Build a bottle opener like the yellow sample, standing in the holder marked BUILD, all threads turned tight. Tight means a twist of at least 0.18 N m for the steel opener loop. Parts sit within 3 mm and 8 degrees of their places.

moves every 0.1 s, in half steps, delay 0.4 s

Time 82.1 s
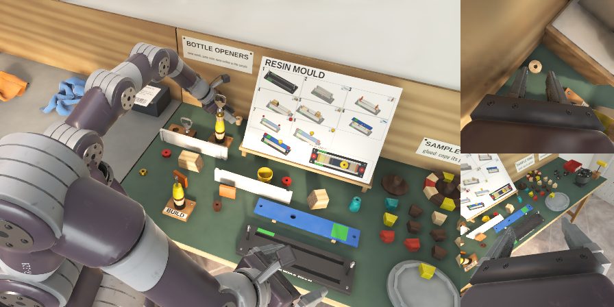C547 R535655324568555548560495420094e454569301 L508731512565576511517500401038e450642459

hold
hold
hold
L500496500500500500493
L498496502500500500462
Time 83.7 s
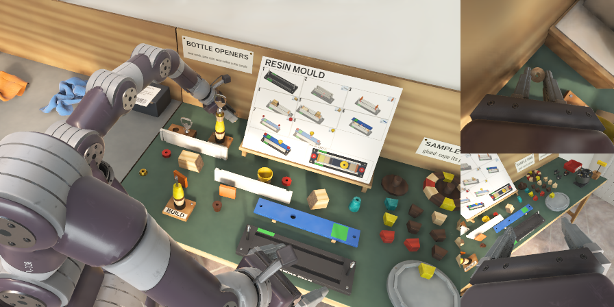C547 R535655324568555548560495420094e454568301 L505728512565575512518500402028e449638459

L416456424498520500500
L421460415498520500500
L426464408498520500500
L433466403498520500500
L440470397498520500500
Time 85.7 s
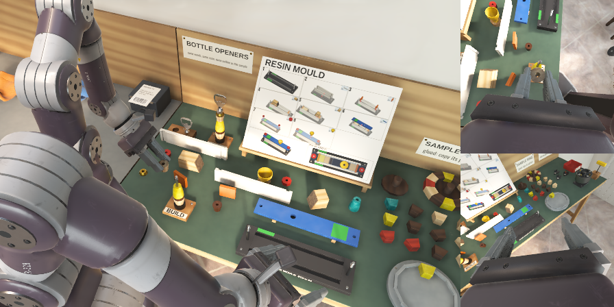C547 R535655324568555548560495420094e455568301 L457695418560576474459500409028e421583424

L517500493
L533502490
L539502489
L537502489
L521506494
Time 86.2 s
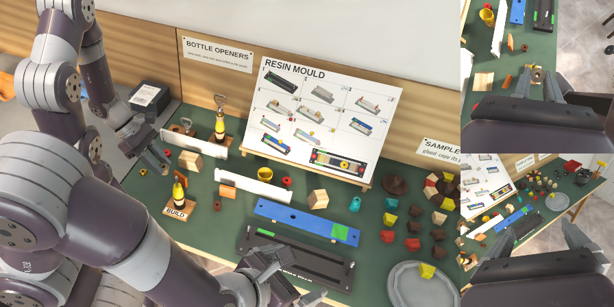C547 R535655324568555548560495420094e455568301 L458695417559576472458500409028e421583424

L508510499
L500514500
L498514500
hold
L500502500
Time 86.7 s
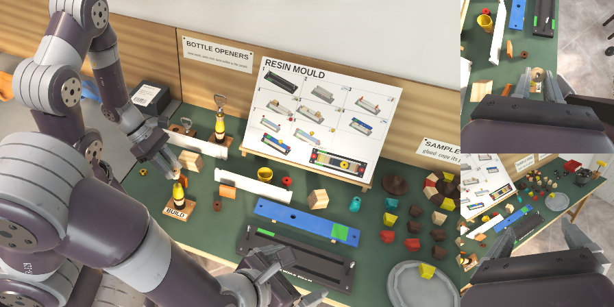C547 R535655324568555548560495420094e455568301 L466697415559576472458499409028e428585423

hold
hold
L500518498
L500536498
L500542500
L500538502
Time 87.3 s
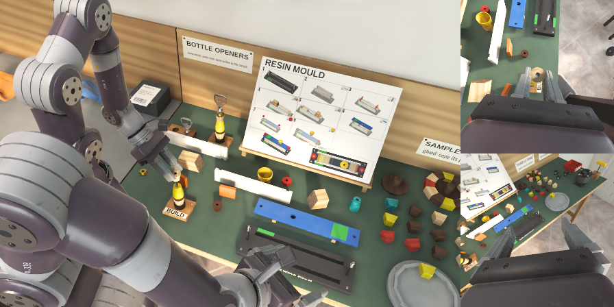C547 R535655324568555548560495420094e455568301 L465699415559576472458500409028e428587424

L500522500
hold
hold
hold
L498502500500500502515
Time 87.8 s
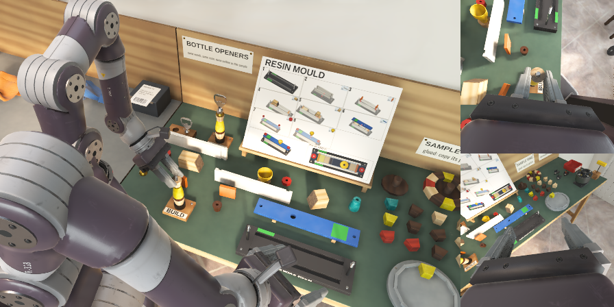C547 R535655324568555548560495420094e455568301 L466707415560575472458499409028e430595430

L494500503
L483486516500498502500
L468474535501492504500
L458486559504472509500
L454510578505450517500
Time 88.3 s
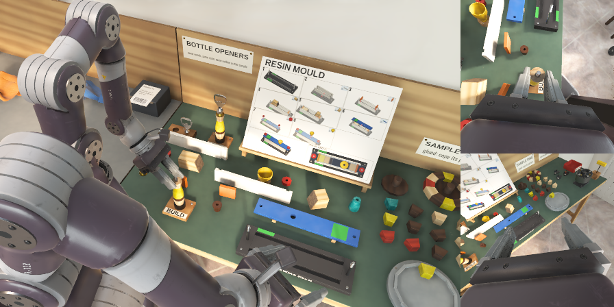C547 R535655324568555548560495420094e455568301 L465708415560575472458500409043e430595430

L447528585504438522500
L442538580502436524500
L434544571501436524500
L428548560499436525500
L422550549496436523500
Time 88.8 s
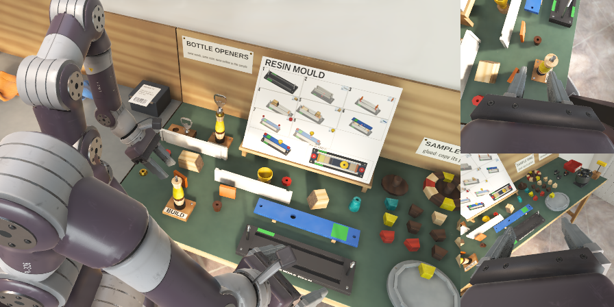C547 R535655324568555548560495420094e455568301 L456707429558581489482499402043e421592430

L422552539494438523500
L434554527494444522500e493536505
Re496500501 L450550518493454518500e499536504
L473532507496470511500
L490510502
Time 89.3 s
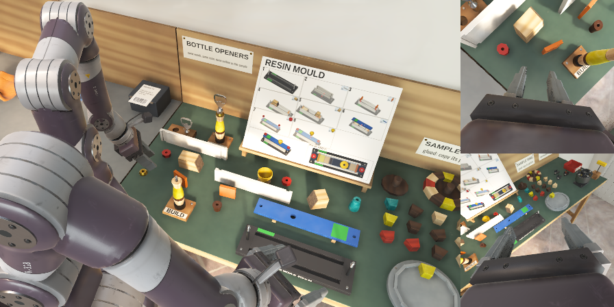C547 R535655324568555548560495420094e455568301 L440718444542590513532499405043e416597430

L498498500500498502500
hold
hold
hold
hold
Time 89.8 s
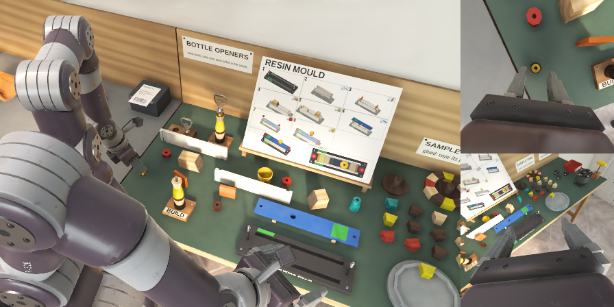C547 R535655324568555548560495420094e455568301 L430727448526594520561500421043e415604431

L500500500
L500500502
hold
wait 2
L509518506
L517536513
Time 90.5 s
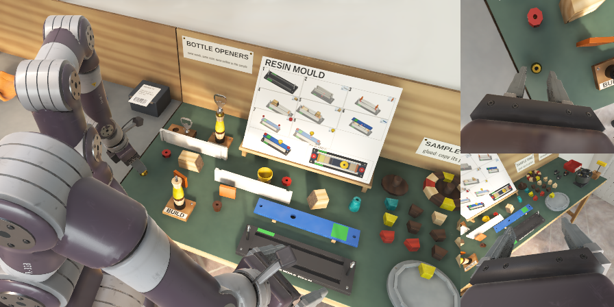C547 R535655324568555548560495420094e455568301 L429728448526595520561500421043e415604431

L517544513
L512540510
L507528505
L502516500
hold
hold
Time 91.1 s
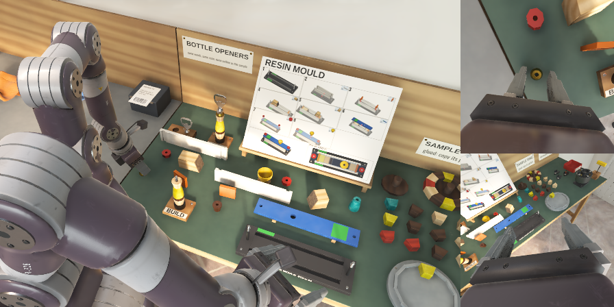C547 R535655324568555548560495420094e455568301 L432734451526595519561500421043e417610434

hold
hold
L500504498500500500460
L500504498500500500460
L500504500500500500473
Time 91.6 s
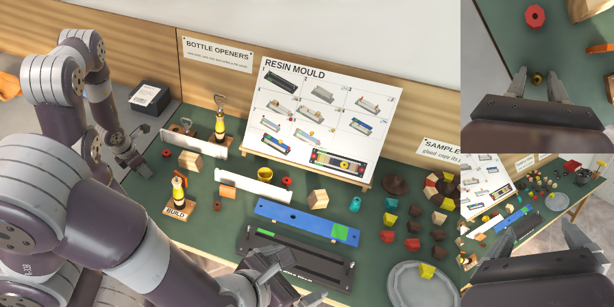C547 R535655324568555548560495420094e455568301 L433737451526594520561500421043e418614435

hold
L502500500
L507478495500504500500
L513452485500510500500
L519442474500522500500
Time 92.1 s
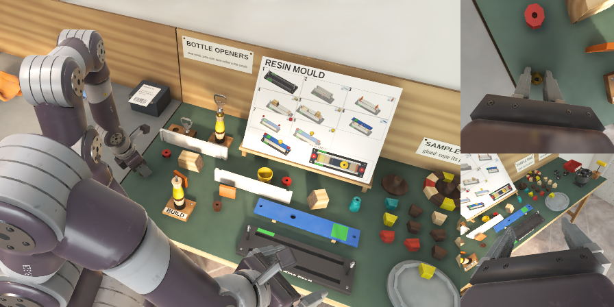C547 R535655324568555548560495420094e455568301 L433737451526594520561500421027e418614435

L524446467498532500500
L527452462498536498500
L527454462498538498500
L529456460500538498500
L529456458500538498500
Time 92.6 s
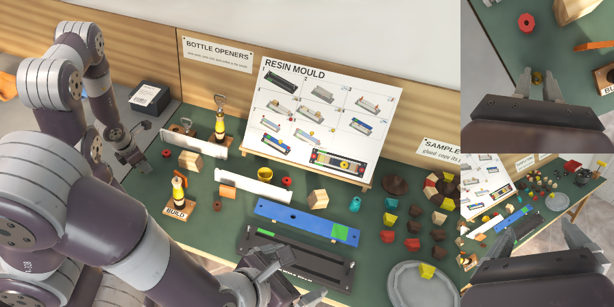C547 R535655324568555548560495420094e455568301 L436729447527595518552501415027e420604430

L531458458500538498500
L531458458498538500500
L531458458498538500500
L530458456498538498500
L528460456500538498500
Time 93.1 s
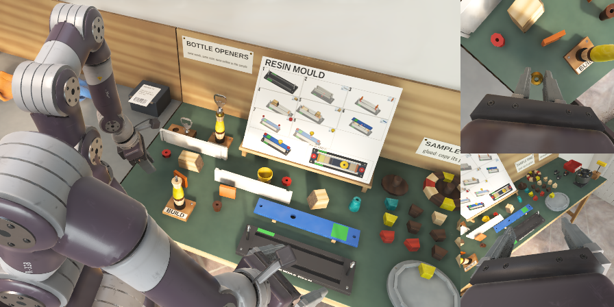C547 R535655324568555548560495420094e455568301 L442718439531595509525501403027e423595426

L528460456500538498500
L528460456498538500500
L528462456498538500500
L527464460498536500500
L522468465498530498500e511476471
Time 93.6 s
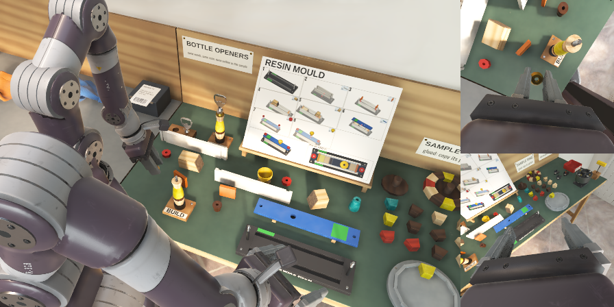C547 R535655324568555548560495420094e455568301 L451707427532595497488501401027e429583419

L512480477498518498500e503488481
L504492491500508498500e500496492
L500498498500502500500e502500500
Le502500500
hold
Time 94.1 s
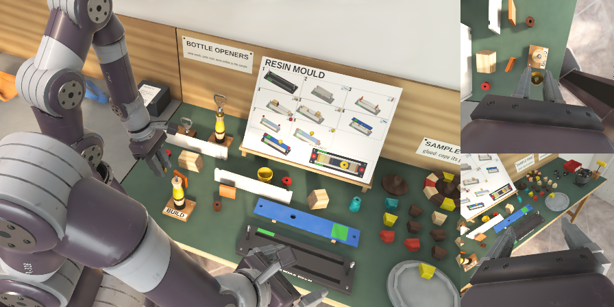C547 R535655324568555548560495420094e455568301 L457698418530595488461500408027e433576413

L504500499
L519500494
Re500498500 L537500491e515506483
L545500489e519508482
Re500498500 L541502490e515510485
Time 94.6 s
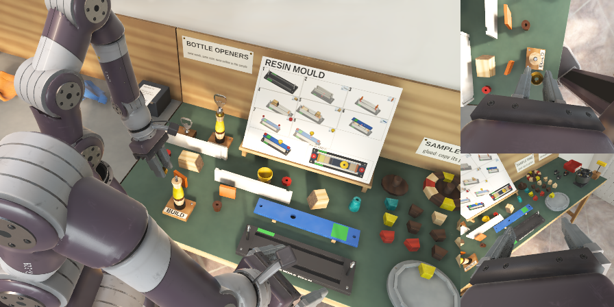C547 R535655324568555548560495420094e455568301 L458697417529595486458500409027e433575412

L525506493
L510510498
L500512500
L498512500
L498508500
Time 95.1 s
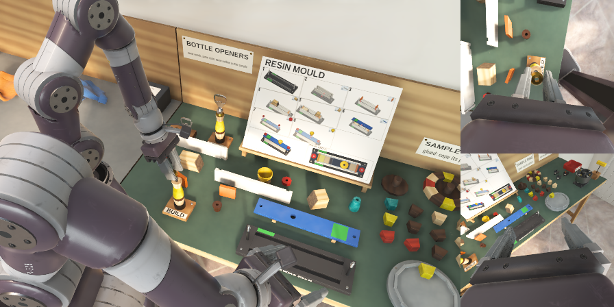C547 R535655324568555548560495420094e455568301 L466698415529595487458500409027e437577410

hold
hold
hold
L500510500
L500520500
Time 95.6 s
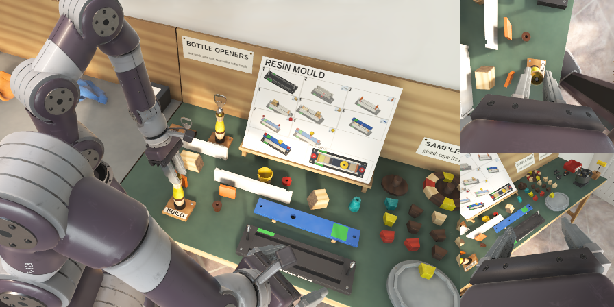C547 R535655324568555548560495420094e455568301 L468701415530595486458500409027e438580410

L498516498
L498506500
hold
hold
L500500498500500500516
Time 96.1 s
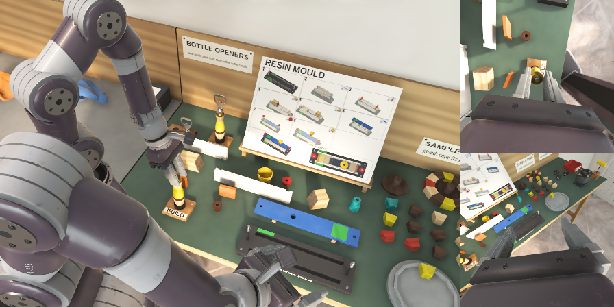C547 R535655324568555548560495420094e455568301 L468704415529595486458500409027e439582411

L498494502
L491476518
L487460539500502502500
L486468568503506507500
L491486593504510511500
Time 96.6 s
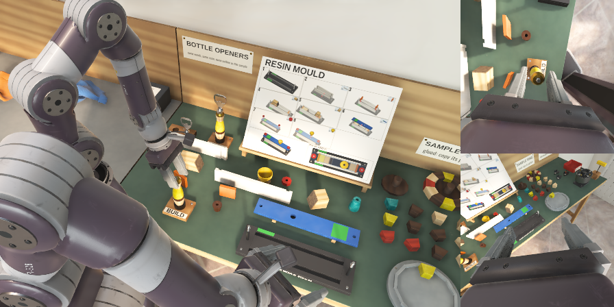C547 R535655324568555548560495420094e455568301 L467704415530595486458500409043e439582411

L496498607506512511500
L497504611507512513497
L496506609508510513500
L498508608508510513500
L498510608508512513500
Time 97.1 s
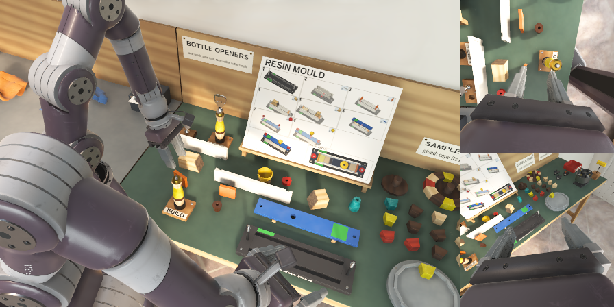C547 R535655324568555548560495420094e455568301 L465698434524596487453500412043e438577421

L498512608510512512496
L500514608510512510500
L500516608510510510500
L500520608510510510500
L500522606510512510500
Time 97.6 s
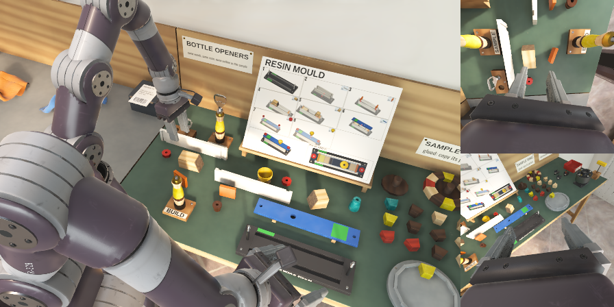C547 R535655324568555548560495420094e455568301 L464700459513599490445499417036e440583432

L499530594510512510500
L500534573510508508497
L500524543507504505497
hold
hold
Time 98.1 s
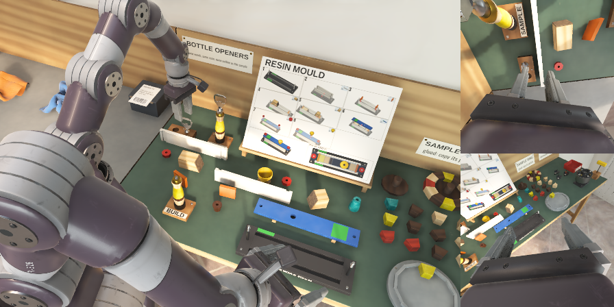C547 R535655324568555548560495420094e455568301 L464705487503600496437499423036e443595445

hold
hold
hold
hold
hold
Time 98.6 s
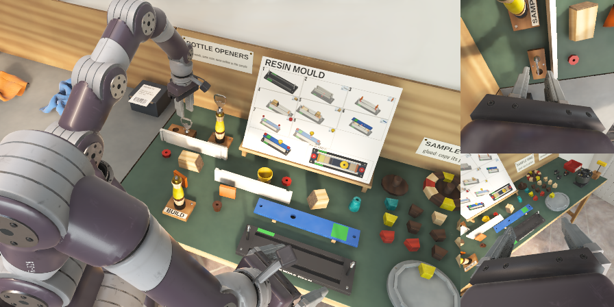C547 R535655324568555548560495420094e455568301 L464709494500600500435500424033e445603450

L499496496
hold
hold
hold
L500522498
L500544498
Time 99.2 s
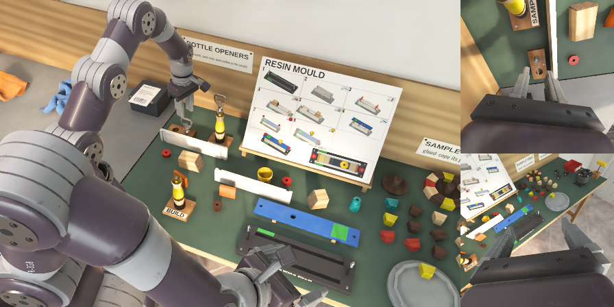C547 R535655324568555548560495420094e455568301 L464709494500600500435500424033e445602450

L500552498
L500546500
L500528498
hold
hold
hold
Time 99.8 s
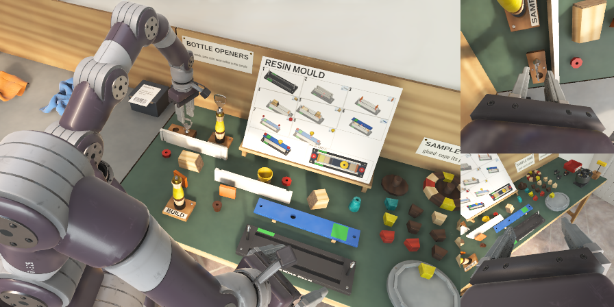C547 R535655324568555548560495420094e455568301 L465716494500600500435500424033e446607452

L498498498500500500467
hold
hold
hold
L499492494
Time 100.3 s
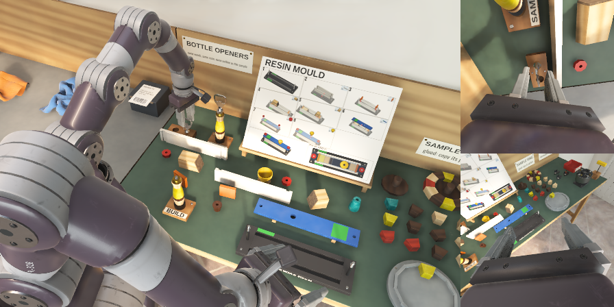C547 R535655324568555548560495420094e455568301 L465720494500600500435500424033e447610453

L497464486
L497434472500494500500
L498418445500484500500
L495420422500474500500
L494426405500470502500
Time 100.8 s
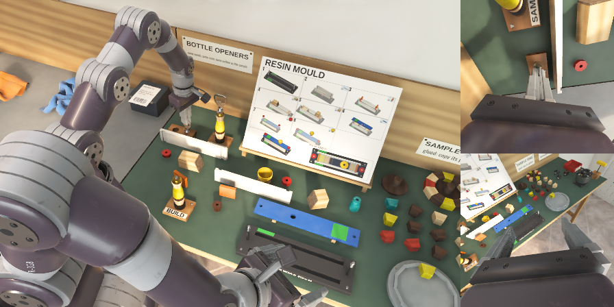C547 R535655324568555548560495420094e455568301 L465720494500600500435500424002e447610453

L493434400498468500500
L494442395498468500500
L494448393498468500500
L493454389498468500500
L493458387498468500500
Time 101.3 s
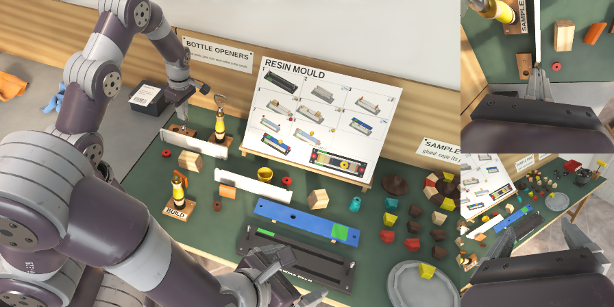C547 R535655324568555548560495420094e455568301 L464702480500600501447501415002e444591440

L492466383498468500500
L492472383498468500500
L492480383498468500500
Re500498500 L495486385498468500500e468484427
L494494391496470501500e470492439
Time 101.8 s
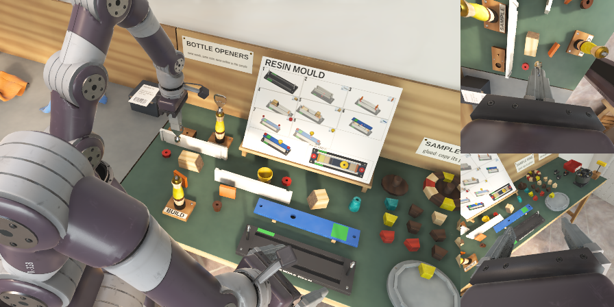C547 R535655324568555548560495420094e455568301 L463689449500600501476502403002e438573415

Re500498500 L494500405496474501500e473498452
L495502442498484500500
L498500478
hold
hold
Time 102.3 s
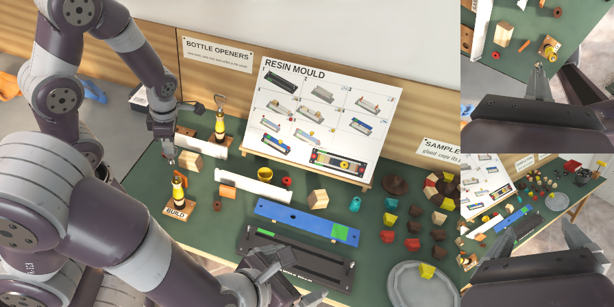C547 R535655324568555548560495420094e455568301 L461685420500600501504501400002e431569397

L500500500
hold
hold
L500500500
hold
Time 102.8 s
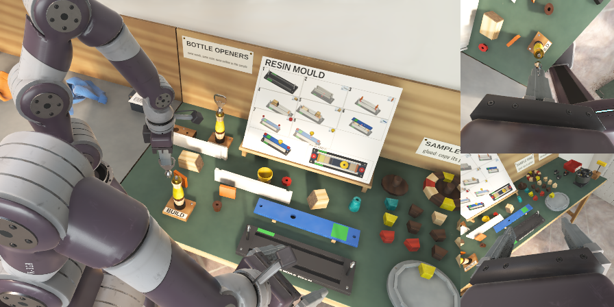C547 R535655324568555548560495420094e455568301 L461686415500600500508500400002e430569396

hold
L500500500
hold
L504500501
L514500501
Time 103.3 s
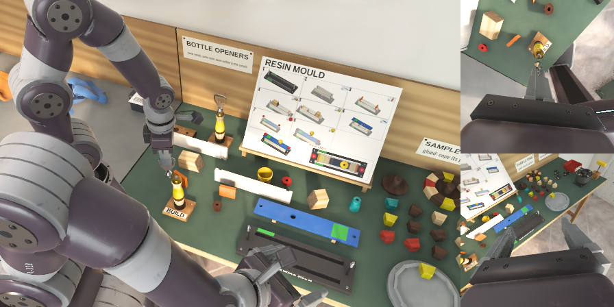C547 R535655324568555548560495420094e455568301 L461686415500600500508500400002e430569396

L521500502
L523500502
L517504503
L509508502
L500512500
L498514498
L498510500
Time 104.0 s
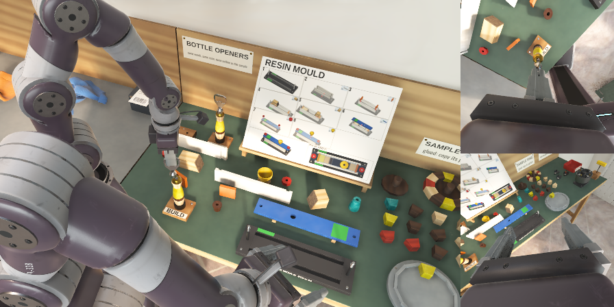C547 R535655324568555548560495420094e455568301 L465686416500600500508500400002e433570397

L498508498
hold
hold
hold
L498508498498544500500
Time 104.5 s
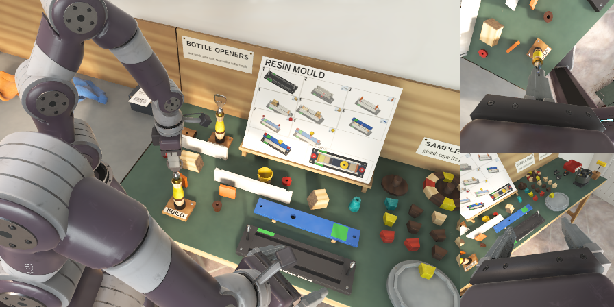C547 R535655324568555548560495420094e455567301 L466688416500600501508501400002e436571399

L497508496498590500500
L497508496498610500500
L495508497498612500500
L495508497498614502500
L495508497498614502500
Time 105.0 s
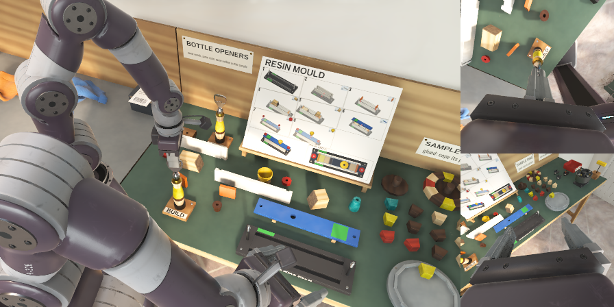C547 R535655324568555548560495420094e455568301 L466688416500600501478501402002e436571398

L498508498498614502500
L496508499498612502500
L496508499496612503500
L496508499496614503500
L498508498498614502500
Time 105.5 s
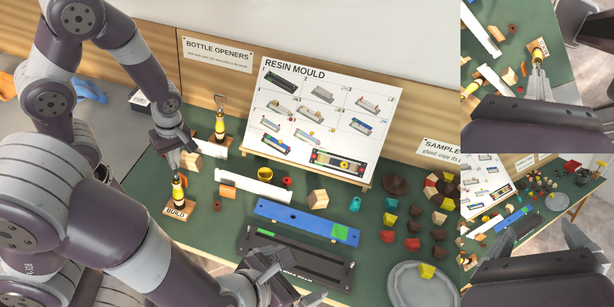C547 R535655324568555548560495420094e455568301 L466688415501600501410501457002e435571398

L495508497498614502500
L496508499498612502500
L496508499498614502500
L496508499499614504500
L496508499499614504500
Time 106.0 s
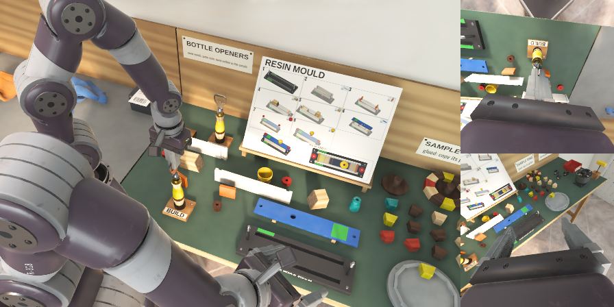C547 R535655324568555548560495420094e455568301 L466688415501600501421500561002e435571398

L496508499498612502500
L496508501498614502500
L496508501500614502500
L496508501500612502500
L496508501500612502500
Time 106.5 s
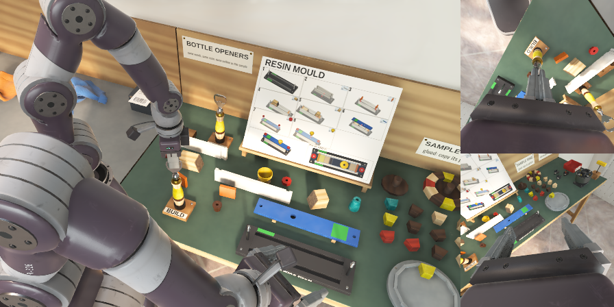C547 R535655324568555548560495420094e455568301 L466688415501600500500500600002e435571398

L496508501500614500500
L498508500500614500500
L498508500500614500500
L498508500498612500500
L498508500498614500500
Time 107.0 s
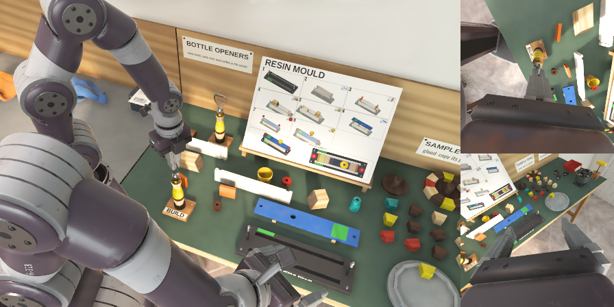C547 R535655324568555548560495420094e455568301 L466689415500600500584500554002e436571398

L498508500498614500500
L498508498498606500500
L498508498498568500500
L498508498498528500500
hold
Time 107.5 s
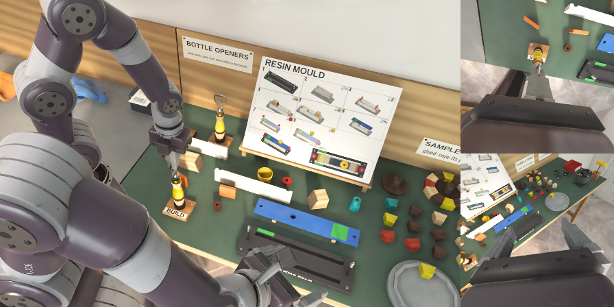C547 R535655324568555548560495420094e455568301 L465689415500600501590500457002e436571398

hold
L498508498498496500540
L498508498498486500540
L500504500498450500534
L500500500500410500500
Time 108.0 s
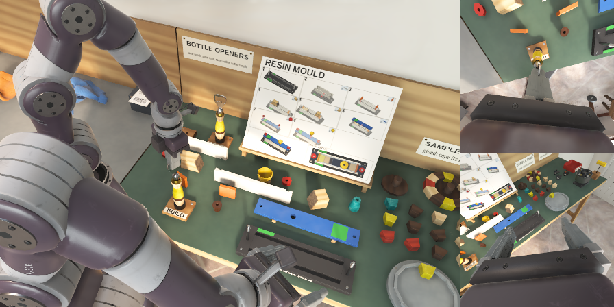C547 R535655324568555548560495420094e455568301 L465689415500600501566501425002e435571398

L500498500502390500500
L500498498502386502500
L498498498500386500500
L498498500500386500500
L500498502500384500500
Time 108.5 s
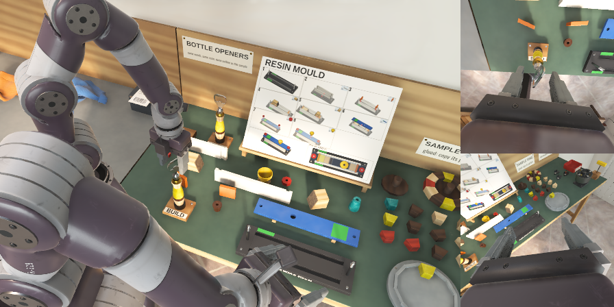C547 R535655324568555548560495420094e455568301 L465690415500600501596500471053e436572399

L500498500502386500500
L500500500502386500500
L500498498500386500500
L500498500500384500500
L500498500500384500500
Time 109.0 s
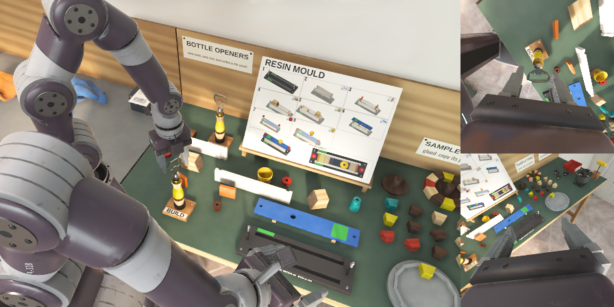C547 R535655324568555548560495420094e455568301 L465689415500600500574500567053e436571398

L498500500500386500500
L498498500500386500500
L500498500500386502500
L500498500500386502500
L500500498502386500500
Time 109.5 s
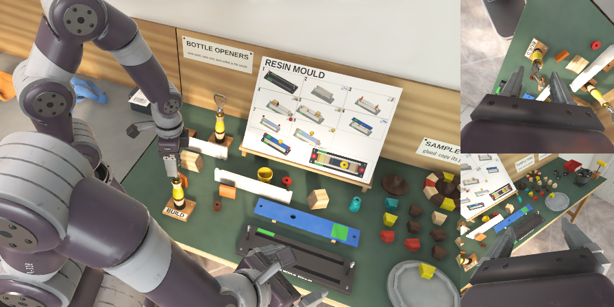C547 R535655324568555548560495420094e455568301 L465689415500600500480500598053e436572398

L498500498502386500500
L498498498502384500500
L498498500500384500500
L500498500500386500500
L500500500500386500500
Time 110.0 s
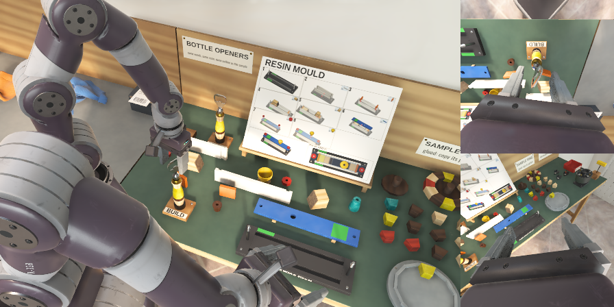C547 R535655324568555548560495420094e455568301 L466689415500600501410500543053e436572398

L500498500502386500500
L500498500502386500500
L498498498502386500500e503498504
Re496502501 L498500500500386500500
L500498500500386500500e502500502
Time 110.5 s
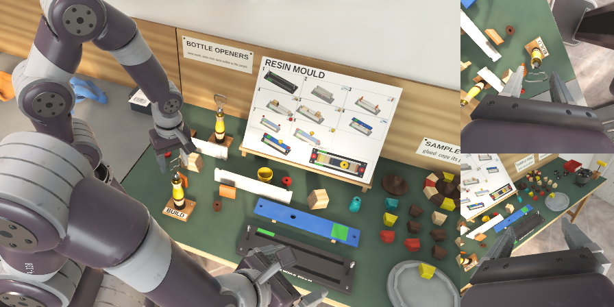C547 R535655324568555548560495420094e455568301 L465689415500600500423500436053e435572398

Re494504501 L500498500502392500460
L500498500502428500460
L500500500500466500461
L500498500
hold
